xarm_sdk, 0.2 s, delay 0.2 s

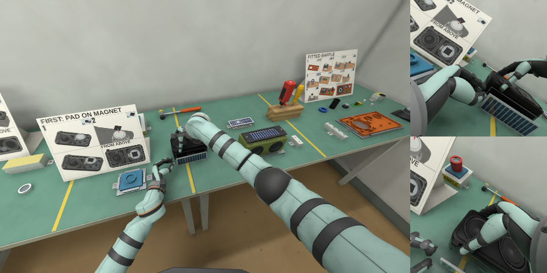R 606 136 71, -11 32 -94, 95 33 0, 80, tips 14 -8 104, 17 85 105, 3 85 106. L 521 155 48, 79 -58 -21, -59 -81 0, 4, tips 12 -31 103, 19 -48 106, 3 -47 105. Base. Head 2 37. Camera 147 3 567, 71 2 -70, 3 -100 0
right.set_servo_cartesian([606.4, 135.7, 71.4, -179.8, -20.0, 109.0])
right.set_gripper_position(845)
right.move_thumb(13.9, -7.7, 104.2)
right.move_index(17.1, 85.3, 105.4)
right.move_middle(3.1, 84.8, 105.7)
left.set_servo_cartesian([521.1, 154.6, 48.5, -179.5, -78.1, -36.5])
left.set_gripper_position(38)
left.move_thumb(11.6, -31.5, 102.9)
left.move_index(18.8, -47.8, 105.9)
left.move_middle(3.0, -47.5, 105.1)
base.move(0.0, 0.0, 0.0)
head.move(1.5, 36.9)

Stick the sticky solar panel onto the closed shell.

right.set_servo_cartesian([620.7, 141.0, 69.6, -180.1, -19.8, 109.1])
right.set_gripper_position(689)
right.move_thumb(13.9, 47.3, 99.2)
right.move_index(16.3, 52.1, 106.8)
right.move_middle(3.6, 63.9, 104.5)
left.set_servo_cartesian([521.8, 159.0, 46.8, -179.2, -76.1, -40.4])
left.set_gripper_position(238)
left.move_thumb(12.6, -21.9, 104.0)
left.move_index(17.8, -56.2, 105.9)
left.move_middle(3.0, -56.7, 105.1)
base.move(0.0, 0.1, 0.0)
